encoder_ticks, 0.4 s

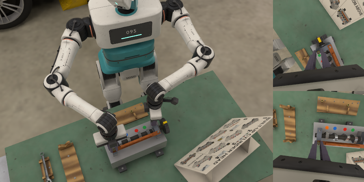R joints 87 29 -81 68 -96 95 -146, 580 -206 172, 1 0 -100, -8 100 0, 13. L joints 86 10 -82 77 -96 96 146, 495 8 168, 0 0 -100, 98 -18 0, 20. Torso joints 390. Base. Camera 1039 -197 1342, -52 12 -84, 26 96 -2
3036,2381,1126,2820,960,3133,384,13,3025,2161,1117,2926,960,3144,3712,20,390,0,0,2048

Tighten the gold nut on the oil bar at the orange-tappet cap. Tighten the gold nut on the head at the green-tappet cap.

3037,2380,1125,2820,959,3133,375,0,3025,2161,1118,2926,960,3144,3720,0,390,0,0,2048
